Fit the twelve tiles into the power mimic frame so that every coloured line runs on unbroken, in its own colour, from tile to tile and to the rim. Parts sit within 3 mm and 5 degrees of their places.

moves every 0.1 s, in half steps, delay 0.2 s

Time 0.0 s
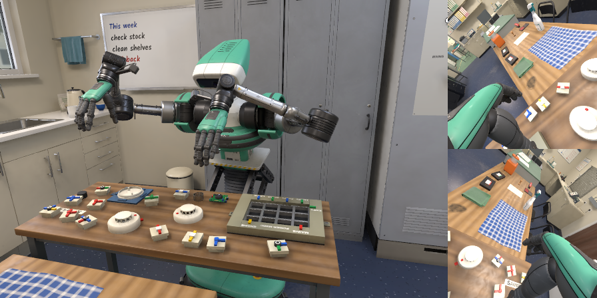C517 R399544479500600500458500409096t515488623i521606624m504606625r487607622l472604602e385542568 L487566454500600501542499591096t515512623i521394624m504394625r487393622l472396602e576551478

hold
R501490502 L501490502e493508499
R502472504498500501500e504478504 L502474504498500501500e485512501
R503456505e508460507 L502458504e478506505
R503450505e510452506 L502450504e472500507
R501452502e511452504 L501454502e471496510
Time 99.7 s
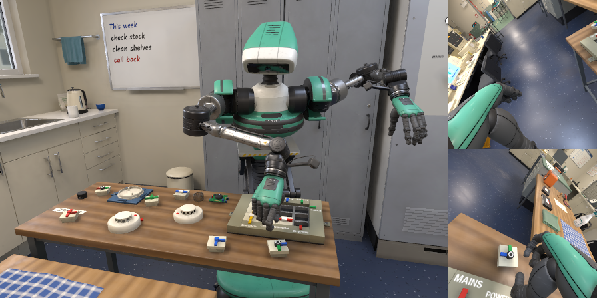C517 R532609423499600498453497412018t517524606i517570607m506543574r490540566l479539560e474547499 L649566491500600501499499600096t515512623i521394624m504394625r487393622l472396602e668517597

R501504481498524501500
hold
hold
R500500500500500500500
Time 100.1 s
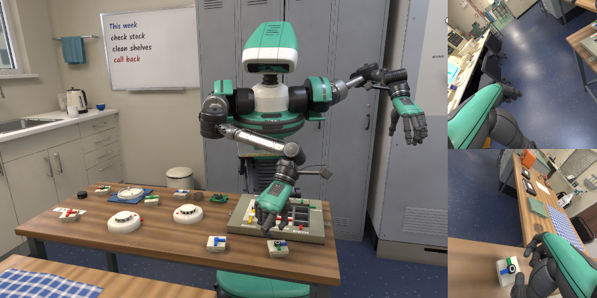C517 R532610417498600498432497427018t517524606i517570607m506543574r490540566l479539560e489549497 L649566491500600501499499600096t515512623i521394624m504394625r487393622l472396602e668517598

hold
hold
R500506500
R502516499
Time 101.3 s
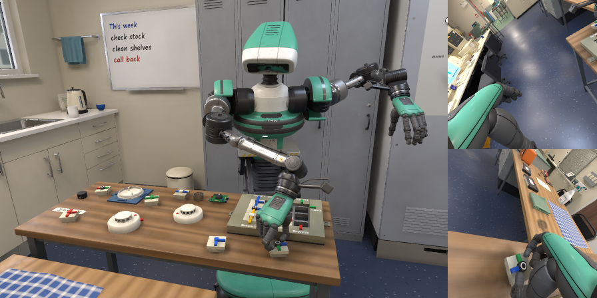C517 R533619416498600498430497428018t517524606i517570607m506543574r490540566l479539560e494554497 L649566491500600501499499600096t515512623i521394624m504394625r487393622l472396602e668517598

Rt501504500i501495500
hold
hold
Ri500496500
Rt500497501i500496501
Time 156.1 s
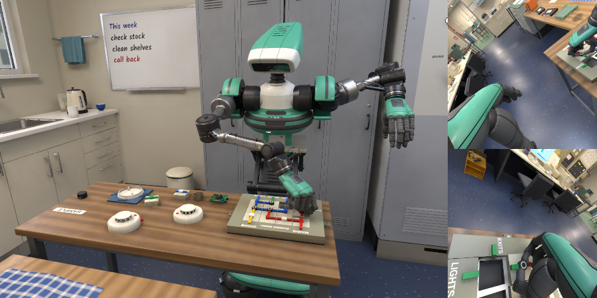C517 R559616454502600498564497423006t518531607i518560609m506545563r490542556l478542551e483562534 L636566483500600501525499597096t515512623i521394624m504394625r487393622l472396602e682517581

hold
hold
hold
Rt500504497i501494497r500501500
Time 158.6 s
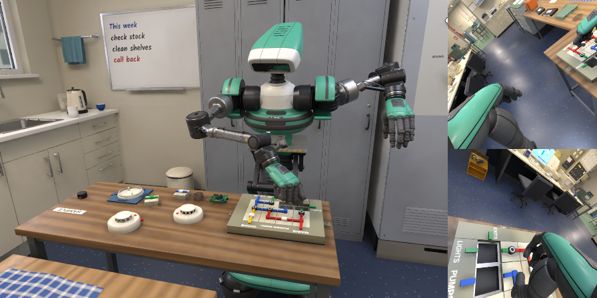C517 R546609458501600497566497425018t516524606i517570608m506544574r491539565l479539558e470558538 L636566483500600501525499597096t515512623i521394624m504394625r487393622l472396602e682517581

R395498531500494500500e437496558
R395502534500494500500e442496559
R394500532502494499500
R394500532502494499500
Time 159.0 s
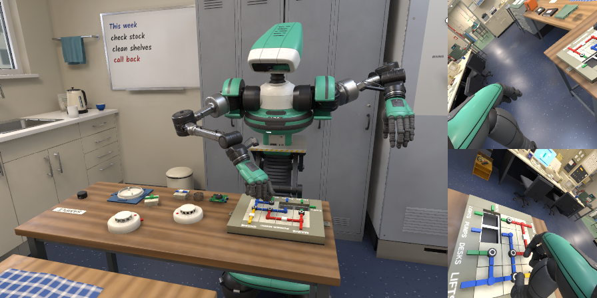C517 R523609464502600497569497428018t517524606i517570608m506544574r491540566l479539560e455558550 L636566483500600501525499597096t515512623i521394624m504394625r487393622l472396602e682517581

R395500531500494500500
R395500531501494502500
R395498531503494501500
R394498529500494500500e474486547
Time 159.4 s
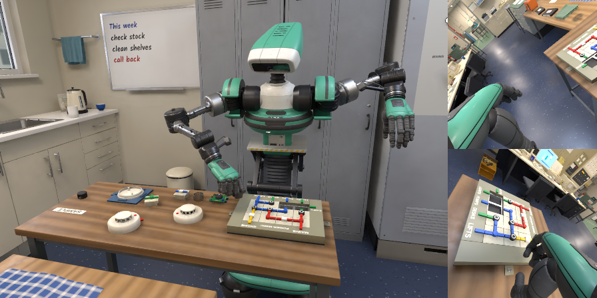C517 R500609471503600497572496431018t517524606i517570608m506544574r491540566l479539560e444557564 L636566483500600501525499597096t515512623i521394624m504394625r487393622l472396602e682517581

R395500531500494500500
R395500531500494500500
R395500531501494502500
R394500529501494502500
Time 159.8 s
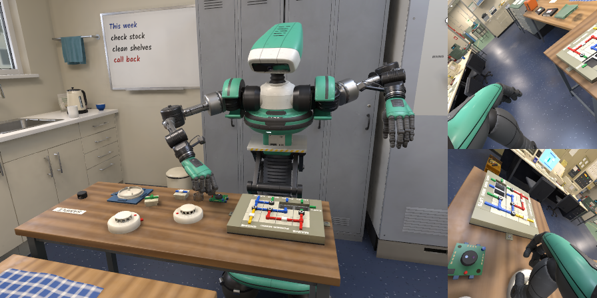C517 R478609478503600497575496434018t517524606i517570608m506544574r491540566l479539560e439555575 L636566483500600501525499597096t515512623i521394624m504394625r487393622l472396602e682517581

R395500531502494499500
R395500531502494499500
R395500531501494502500e496490509
R401500528501494502500e499490503
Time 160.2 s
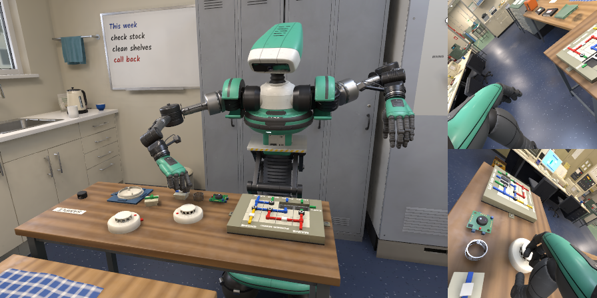C517 R455609484503600498578496438018t517524606i517570608m506544574r491540566l479539560e437555581 L636566483500600501525499597096t515512623i521394624m504394625r487393622l472396602e682517581

R413502525500494500500
R438504517
R462506511
R482502506
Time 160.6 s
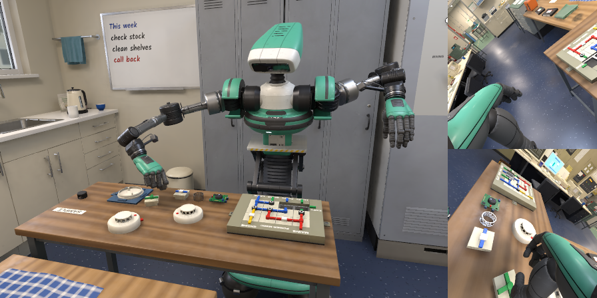C517 R434609491503600498581496441018t517524606i517570608m506544574r491540566l479539560e436553582 L636566483500600501525499597096t515512623i521394624m504394625r487393622l472396602e682517581

hold
hold
hold
R500508500498498501500
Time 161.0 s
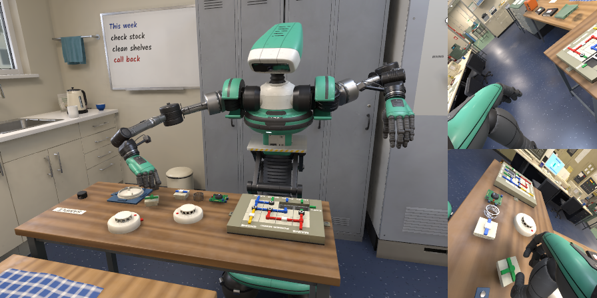C517 R429610492503600498581497442018t517524606i517570608m506544574r491540566l479539560e436554581 L636566483500600501525499597096t515512623i521394624m504394625r487393622l472396602e682517581

R502516499498496501500
R503526501500496500500
R504532502500496500500
R504534502500496500500
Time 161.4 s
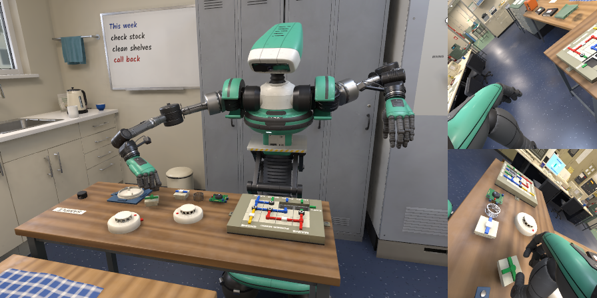C517 R429612492503600498582497443018t517524606i517570608m506544574r491540566l479539560e437554581 L636566483500600501525499597096t515512623i521394624m504394625r487393622l472396602e682517581

R501528502
R500520500
R500512500
hold
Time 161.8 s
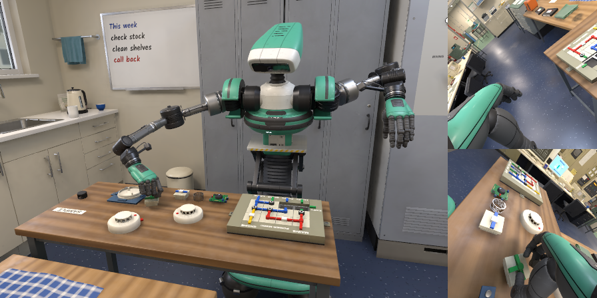C517 R429618493503600498583497445018t517524606i517570608m506544574r491540566l479539560e438557579 L636566483500600501525499597096t515512623i521394624m504394625r487393622l472396602e682517581

hold
Rt500500501
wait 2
R500502500
R500504500
hold
R500506500
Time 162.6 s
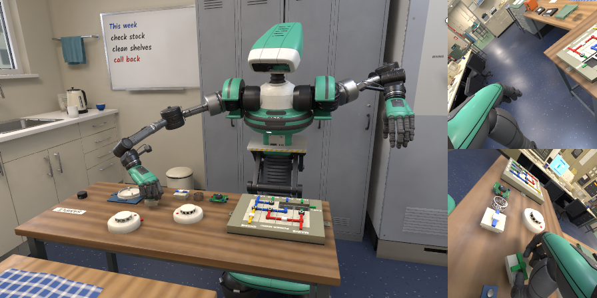C517 R429620493502600498583497445018t517524606i517570608m506544574r491540566l479539560e438557579 L636566483500600501525499597096t515512623i521394624m504394625r487393622l472396602e682517581

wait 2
R500504500t501504501i501495500
R500502500
Ri501495500
Rt500503500i500495500
Ri500495500
Rt500501500i500495500
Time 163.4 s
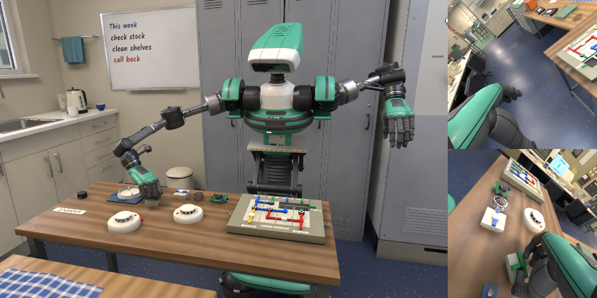C517 R429620493502600498583497445011t517528606i518565608m506544574r491540566l479539560e438557579 L636566483500600501525499597096t515512623i521394624m504394625r487393622l472396602e682517581

Rt500502500i500501500
Rt501503500i500502500
Rt501500500i500498499
Rt501502499i501495498m500500498r499501498l500500498
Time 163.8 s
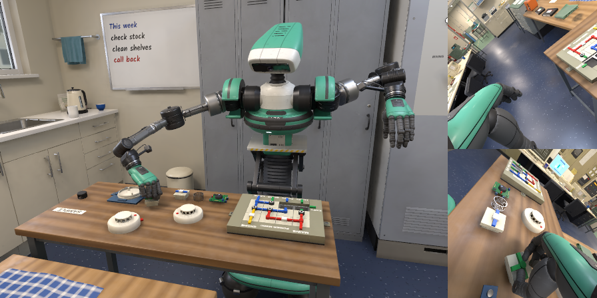C517 R429620493502600498583497445007t517530606i518561608m506544574r491540566l479539560e438558579 L636566483500600501525499597096t515512623i521394624m504394625r487393622l472396602e682517581

Rt500504498i501492497m500500497r500500497l501500497
Ri501494498m500500497r500500497
Rt500505498i501494498m500500497r500500497l501501497
R500500500m500500497r500500497
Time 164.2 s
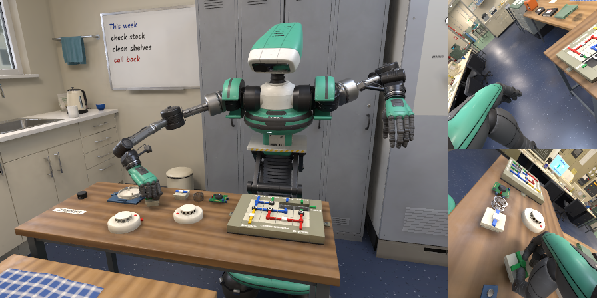C517 R429620493503600498583497445005t518532605i518560607m506544573r490540565l479539558e438558579 L636566483500600501525499597096t515512623i521394624m504394625r487393622l472396602e682517581

R500488500m500500497r500500497l500500498
R502474499t500504498m500500497r500500497l500500498
R503452498500502500500t500502498i501496498m500500497l500500498
R511438498500506500500t500501499i501498499m500500497r500501498l500501498
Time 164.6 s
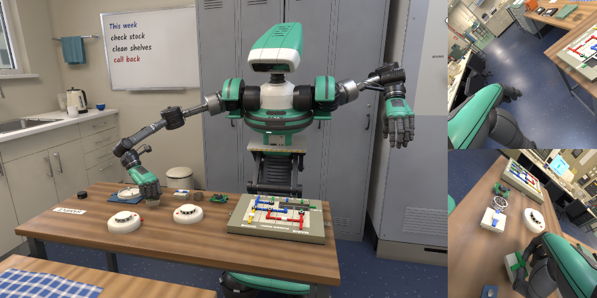C517 R429620493503600498583497445004t518532606i518560608m506544569r490540561l479540555e438557579 L636566483500600501525499597096t515512623i521394624m504394625r487393622l472396602e682517581

R535444496500516500500i500498499m500501498e487472533
R559462491500528500500r499502500l500501500
R584480486500538500500m500500501l500500501
R598496482502546499500i500497499
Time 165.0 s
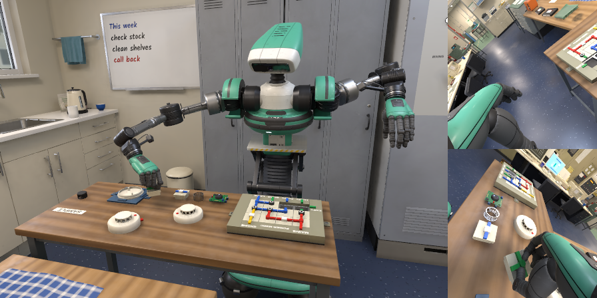C517 R433609492502600498580497440005t518532606i519560608m506544565r491541558l479541553e436553583 L636566483500600501525499597096t515512623i521394624m504394625r487393622l472396602e682517581

R606500480502550499500
R609500480500552500500t500502498i501496498m500500499r500500499l500500499
R610500482499550498500t500503498r500501498
R609498480499550498500i501495498m500501498l500501498
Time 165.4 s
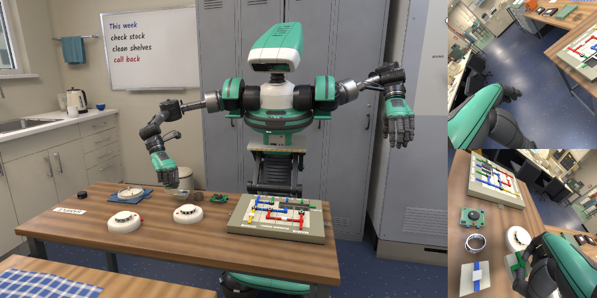C517 R452606488501600498557498418005t518532606i518560608m506544566r490542559l478541554e434550591 L636566483500600501525499597096t515512623i521394624m504394625r487393622l472396602e682517581

R607500481500550500500t500504498m500501498r500501498e509510456
R606500480500552500500t500504497i501494498
R605500478500552500500
R605498478500552500500m500500499
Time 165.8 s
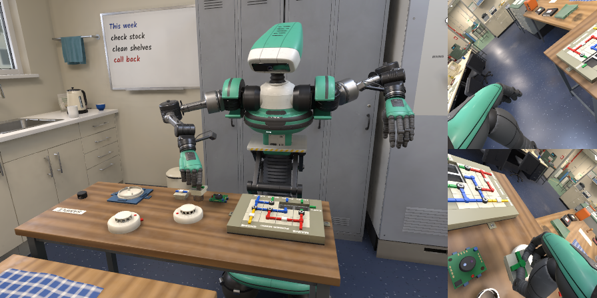C517 R476606484500600498523498403005t518532606i518560608m506545564r490543557l478542552e435551586 L636566483500600501525499597096t515512623i521394624m504394625r487393622l472396602e682517581

R605498478498552501500
R605498478498552501500e566532394
R606500480500552500500e583526392
R605500478500552500500e598524394
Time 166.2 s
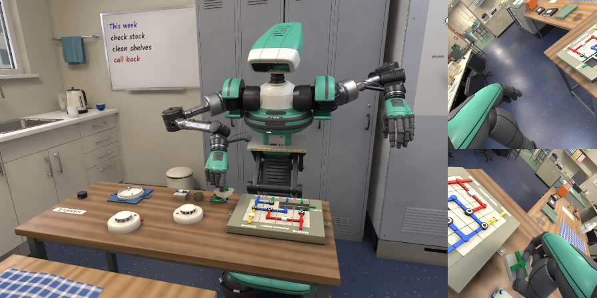C517 R499606479499600497486497401005t518533606i518559608m507545563r490543556l478542551e443559568 L636566483500600501525499597096t515512623i521394624m504394625r487393622l472396602e682517581

R606502480500550500500e612524402
R606500480501550502500e623520414
R608498479501550502500e635512426
R609498480500550500500e638494435
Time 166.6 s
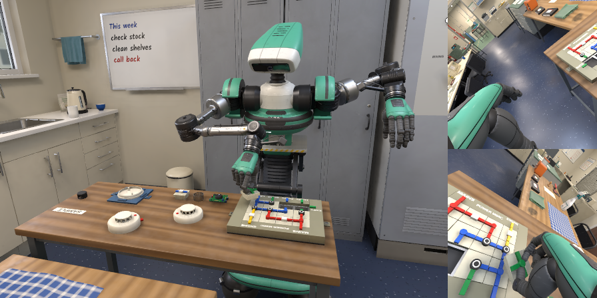C517 R522606475498600497450497414005t518533606i518560608m507545563r490543556l478542551e463564546 L636566483500600501525499597096t515512623i521394624m504394625r487393622l472396602e682517581

R609500480500550500500e640470446
R607500481500548500500e642452458
R595504484500544500500e635452477
R577510485500536500500e620464495
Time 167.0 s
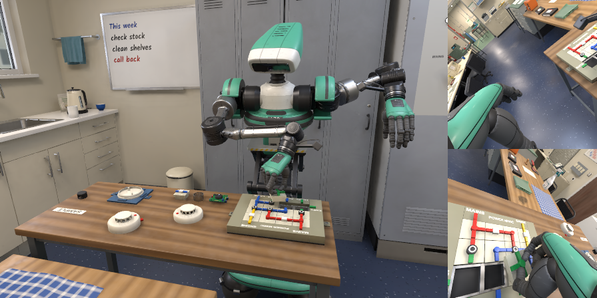C517 R545606471497600499421497439005t518533606i518559608m507545563r490543556l478542551e492563531 L636566483500600501525499597096t515512623i521394624m504394625r487393622l472396602e682517581

R548514491500522500500e581482504
R523514496497512499500
hold
R500502500t499502498i500496498
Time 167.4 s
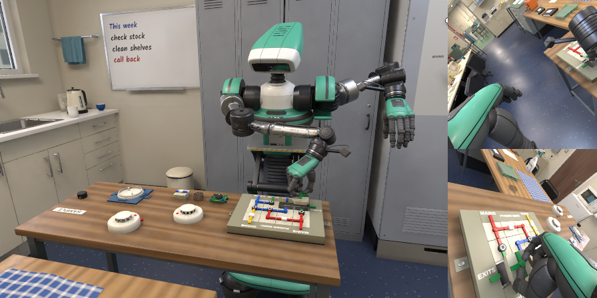C517 R561608468496600500408497461005t518533606i518560608m507545563r490543556l478542551e518555529 L637566483500600501525499597096t515512623i521394624m504394625r487393622l472396602e682517581

Rt499500499i500498499m500500501l501500500
Rm500499502r500500501l501499501
R500500500502498499500t500501498m500499503r500499502l501499502
R497508499506492499500
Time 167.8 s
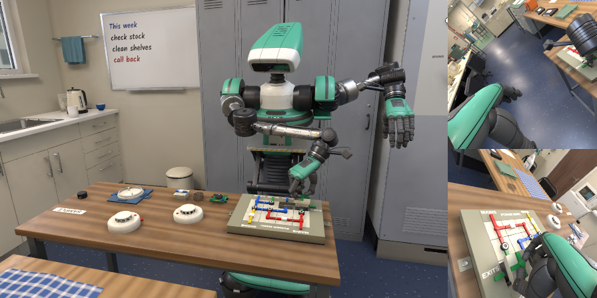C517 R562609467497600499407497463005t518532606i518559608m507545563r490543556l478542551e519556529 L636566483500600501525499597096t515512623i521394624m504394625r487393622l472396602e682517581

R496516500509488499500
R497520502507492500500
R498518501
R503512501500498500500m500500501
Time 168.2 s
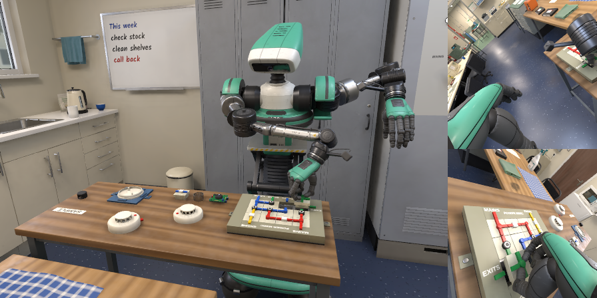C517 R562611468497600502409498459005t518532606i518560608m507544566r490542558l479541553e518556529 L636566483500600501525499597096t515512623i521394624m504394625r487393622l472396602e682517581

R503508501t500502499
R504504500i501497499
R504502500m500500499
R501502497l500500499
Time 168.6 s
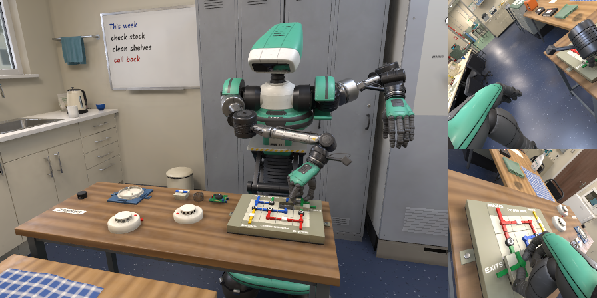C517 R562614468497600504410499457005t518532606i518560608m507544566r490542559l479541553e519558529 L636566483500600501525499597096t515512623i521394624m504394625r487393622l472396602e682517581

R496502498t500502498i500495498m500501498r500501499
R499500503t500503498m500501498r500501498l500501498
R503500505t500501499i500497499l500501499
R499500503t500500499m500500501r500499500l501500500
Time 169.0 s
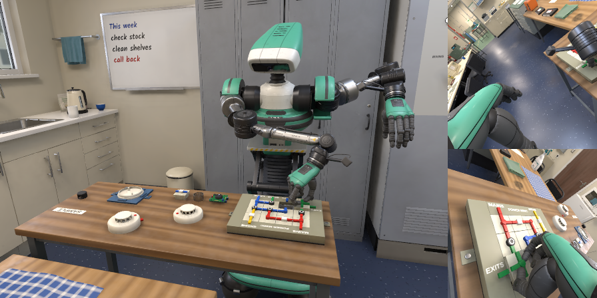C517 R562615467497600504410499457005t517533606i518560608m507544565r490542558l478541553e519558530 L636566483500600501525499597096t515512623i521394624m504394625r487393622l472396602e682517581

R497500499m500499502r500499502l501499502
R499500498t500501499
R504500500
R502500499
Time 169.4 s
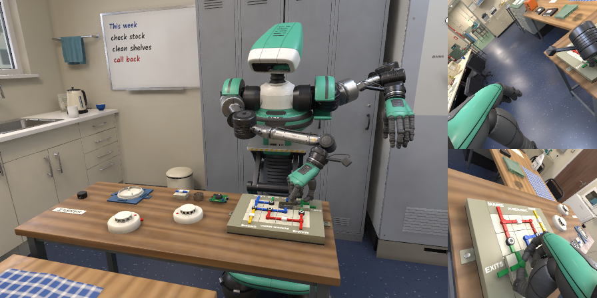C517 R562615468497600504410499457005t518532606i518559608m507545565r490542558l479541552e519558530 L636566483500600501525499597096t515512623i521394624m504394625r487393622l472396602e682517581

R498502497t500502498i501496498r500500499l500500499
R499506498m500501499r500501499l500501499
R501508502t500501499i501497499
R501510502
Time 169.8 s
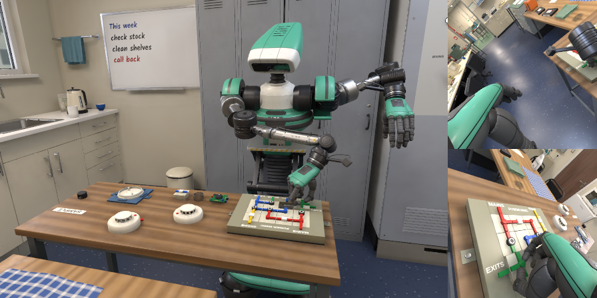C517 R562615467497600504410499457005t518532606i518560608m507544566r490542559l479540553e519558530 L636566483500600501525499597096t515512623i521394624m504394625r487393622l472396602e682517581

R500512500m500499501r500500501l500500501
R500508500r500499501
Ri500497498
Ri500496498
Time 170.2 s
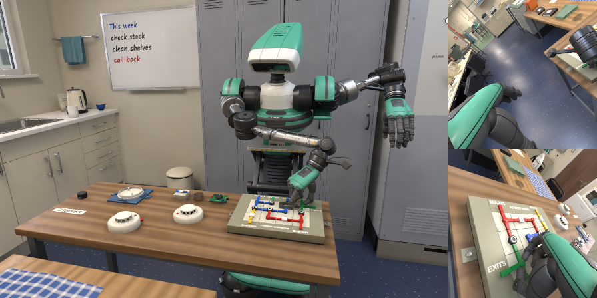C517 R562617468497600504410499457005t518532606i518560608m507545565r490542558l478541553e520559530 L636566483500600501525499597096t515512623i521394624m504394625r487393622l472396602e682517581

Rt500502499m500501499r500501499l501500499
hold
Rt500501500i500499500m500500499r500500499l500500499
Rt500499500i500501500m500499501r500499501l499500501
R500502500t500498500
Rt500497501i500502500l500500501
Rt500497500i500503500
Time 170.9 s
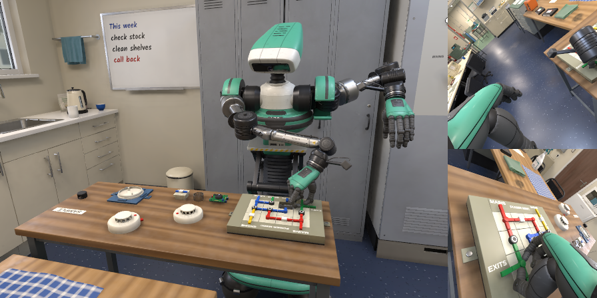C517 R562618468497600503410499457005t517532606i518561608m507544566r490542559l478541553e520559530 L636566483500600501525499597096t515512623i521394624m504394625r487393622l472396602e682517581

Rt500494500i499508500m500500501r500500501l501500501
Rt499493500i498510500m500500504r500500502
Rt499496500i498510500m500500506r500500503l500500502
Ri499507500m500500506r499500503l501498503
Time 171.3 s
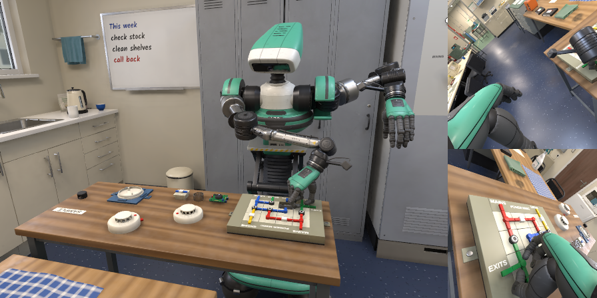C517 R562618468497600504410499457013t517527606i518565607m507544567r490541560l478541554e520559530 L636566483500600501525499597096t515512623i521394624m504394625r487393622l472396602e682517581

Ri499505501r499500503l501498504
Rm500500502r500499504l501499504
R500498500t500503499i500497500r500499502l500500502
R500488500t501505499i501494499m500500497r500500498l500501498
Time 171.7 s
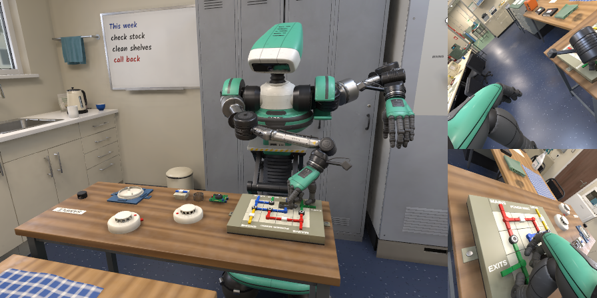C517 R562618468497600504410499457019t516524606i517573607m507543573r490541564l479539558e520559530 L636566483500600501525499597096t515512623i521394624m504394625r487393622l472396602e682517581

R496474500t501506499i501493499
R481462507499496498500i501495499m500500497r500500497
R460460514497490499500t500496501i500502501m500500503r500500502l500499503e427484487
R432472523496484500500r500499503l500499503
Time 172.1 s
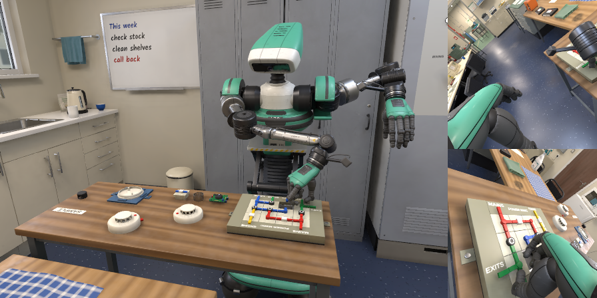C517 R561614468497600503410499456011t517529605i517567606m507544571r490541563l479540557e519558530 L636566483500600501525499597096t515512623i521394624m504394625r487393622l472396602e682517581

R410484532496480500500
R399494538496478500500r500500502
R396498540497476499500r500500501e366494532
R394500541500474500500t500499500e372488542
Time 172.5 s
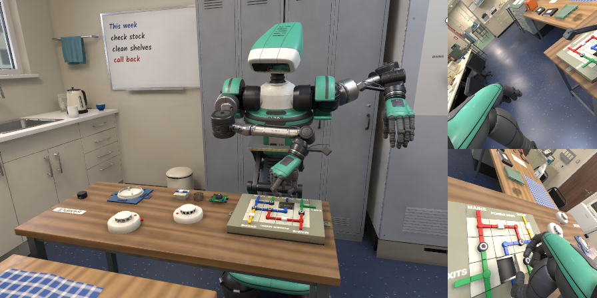C517 R546609473497600499416497446017t517525606i517570607m507543574r490540565l478539560e497557529 L636566483500600501525499597096t515512623i521394624m504394625r487393622l472396602e682517581

R395500538500474500500e379486554
R395500538500476500500e388484566
R395500538503476501500e394482576
R395500538503476501500e401482588
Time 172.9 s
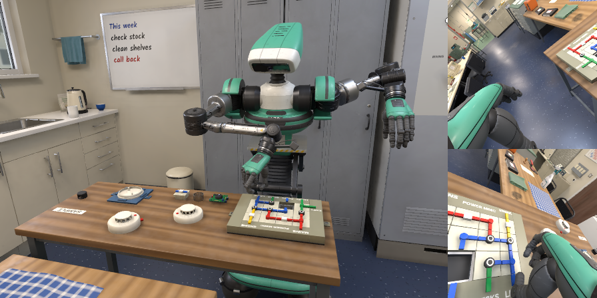C517 R523609481498600497428496431018t517524606i517570607m507544574r490540566l478539560e469555538 L636566483500600501525499597096t515512623i521394624m504394625r487393622l472396602e682517581

R394500536500476500500e408480600
R394498536500476500500e418478610
R395500538500476500500e430478618
R395498538500476500500
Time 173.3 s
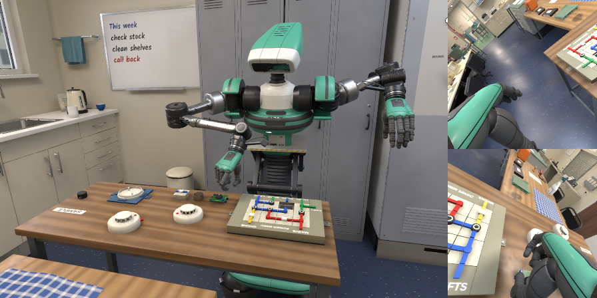C517 R500609489498600497442496419018t517524606i517570607m507544574r490540566l478539560e448551557 L636566483500600501525499597096t515512623i521394624m504394625r487393622l472396602e682517581

R395498538500476500500
R394498536500476500500
R397500537500476500500
R402502534500478500500
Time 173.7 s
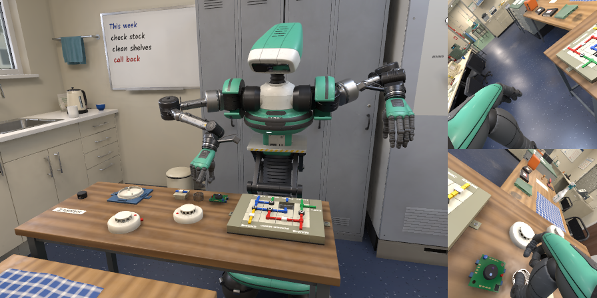C517 R478609497498600497458497409018t517524606i517570607m507544574r490540566l478539560e435547583 L636566483500600501525499597096t515512623i521394624m504394625r487393622l472396602e682517581

R411502531500480500500
R436504521500484500500
R461504513500490500500
R482504506
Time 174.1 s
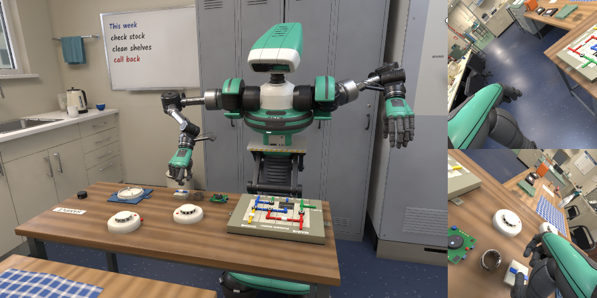C517 R458609504498600497473497404018t517524606i517570607m507544574r490540566l478539560e433543606 L636566483500600501525499597096t515512623i521394624m504394625r487393622l472396602e682517581

hold
hold
hold
hold
R502506499
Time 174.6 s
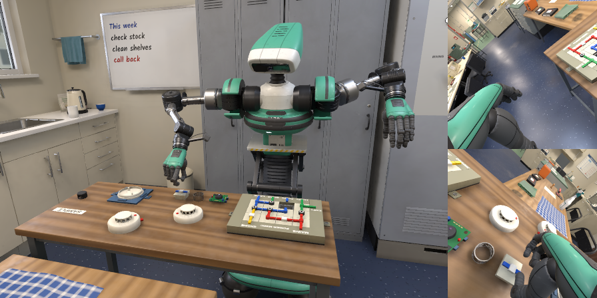C517 R454610505499600497476497403018t517524606i517570607m507544574r490540566l478539560e433542610 L636566483500600501525499597096t515512623i521394624m504394625r487393622l472396602e682517581

R502516499
R501526497499500498500
R500532496
R501532497
R500528500
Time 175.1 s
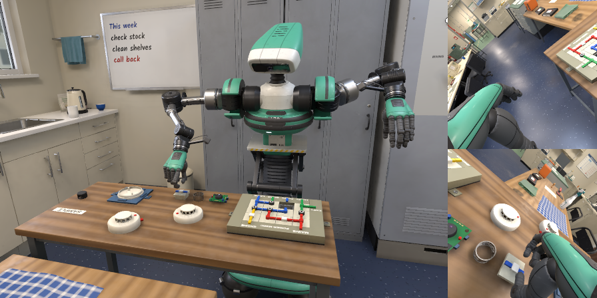C517 R454613505499600497476497403018t517524606i517570607m507544574r490540566l478539560e433543609 L636566483500600501525499597096t515512623i521394624m504394625r487393622l472396602e682517581

R500518500
R500510500
R500506500
hold
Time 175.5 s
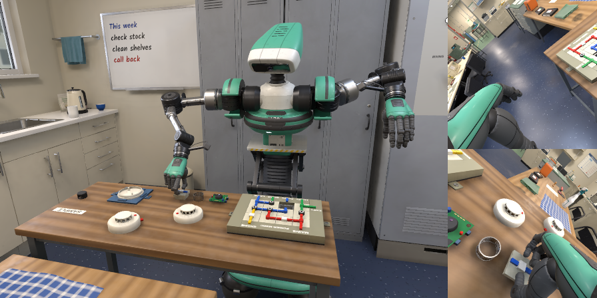C517 R454619505500600497476497403018t517524606i517570607m507544574r490540566l478539560e433544607 L636566483500600501525499597096t515512623i521394624m504394625r487393622l472396602e682517581

Rt500500501
hold
Rt500502501i500498501
Rt501504501i500496501
Ri500495500
Rt501504500i501495500
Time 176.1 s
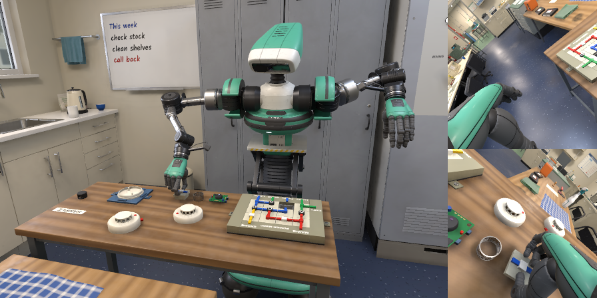C517 R455620505499600497476497403017t517525606i517569608m507544574r490540566l478539560e433544606 L636566483500600501525499597096t515512623i521394624m504394625r487393622l472396602e682517581

Ri500495500
Ri500495500
Rt500502500i500495500
Rt500503500i501495500
